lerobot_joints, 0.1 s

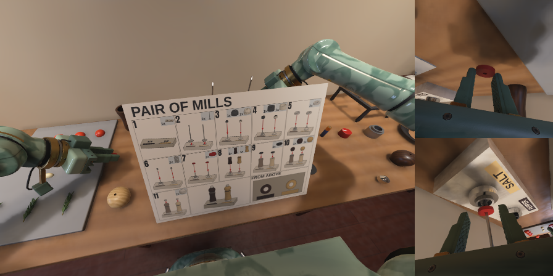R joints 83 59 -70 92 128 -79 -19, 566 -251 99, 21 57 -80, -94 35 0, 44. L joints 91 78 -94 129 90 -51 19, 456 242 48, 41 -45 -80, 74 67 0, 25. Torso joints 282. Base. Head -9 51. Camera 164 -12 432, 62 -10 -77, -16 -99 0
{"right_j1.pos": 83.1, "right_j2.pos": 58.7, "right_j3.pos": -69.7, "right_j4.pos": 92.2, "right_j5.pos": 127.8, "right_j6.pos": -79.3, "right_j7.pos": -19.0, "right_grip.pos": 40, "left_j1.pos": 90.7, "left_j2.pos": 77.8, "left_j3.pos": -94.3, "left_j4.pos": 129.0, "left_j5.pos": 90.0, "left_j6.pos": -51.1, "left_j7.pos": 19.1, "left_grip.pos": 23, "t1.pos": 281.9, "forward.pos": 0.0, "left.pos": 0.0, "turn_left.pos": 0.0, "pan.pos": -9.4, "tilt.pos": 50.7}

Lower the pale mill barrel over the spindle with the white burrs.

{"right_j1.pos": 82.0, "right_j2.pos": 63.1, "right_j3.pos": -68.9, "right_j4.pos": 94.2, "right_j5.pos": 127.9, "right_j6.pos": -78.1, "right_j7.pos": -18.5, "right_grip.pos": 69, "left_j1.pos": 94.8, "left_j2.pos": 74.7, "left_j3.pos": -93.4, "left_j4.pos": 128.1, "left_j5.pos": 95.8, "left_j6.pos": -55.0, "left_j7.pos": 18.8, "left_grip.pos": 1, "t1.pos": 281.8, "forward.pos": 0.1, "left.pos": 0.0, "turn_left.pos": 0.0, "pan.pos": -9.3, "tilt.pos": 50.7}
